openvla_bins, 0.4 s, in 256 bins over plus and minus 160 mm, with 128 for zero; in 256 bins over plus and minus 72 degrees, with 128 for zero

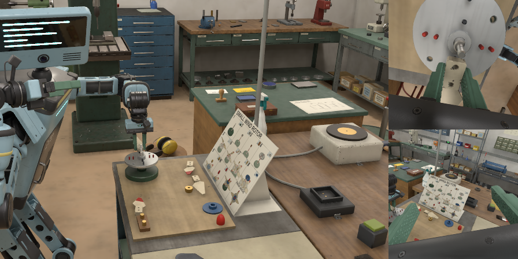R -348 -112 1248, 78 -16 61, 60 -11 -79, 110. L -229 73 1917, -2 92 38, -97 8 -24, 25. Base. Camera 933, 3 -92 -38

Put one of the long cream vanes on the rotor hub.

128 128 128 128 128 128 255 128 132 130 128 128 128 0 128 128 128
